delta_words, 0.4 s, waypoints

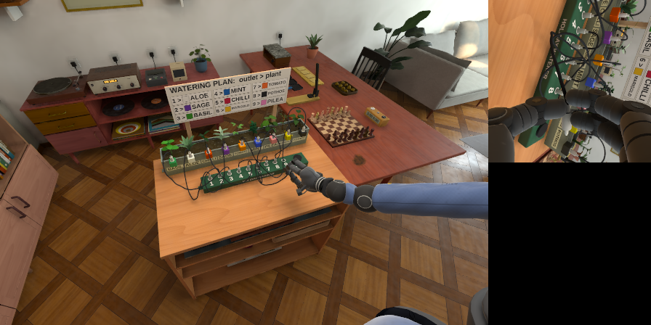R 201 762 660, -47 46 75, -39 -87 30, 0, tips 0 -15 160, 15 4 161, -15 12 161. Base. Camera 920, 0 73 69, 100 0 0

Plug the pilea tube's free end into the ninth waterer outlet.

R left 1 tipnear 22 cw 21 tipleft 35 close 1t500505497i500497498m500495498 B500500500
